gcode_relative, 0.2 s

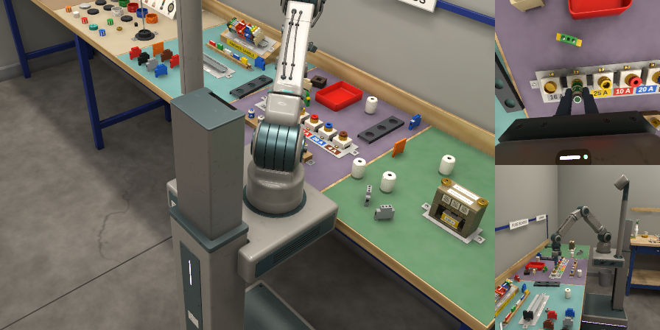R 477 380 83, 1 0 -100, 0 -100 0, 20. Base. Camera -638 -688 968, 52 59 -62, 77 -64 3

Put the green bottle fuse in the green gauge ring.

G91 G1 X0.3 Y-0.1 Z-5.4 A0.0 B0.0 C0.0 S0.3
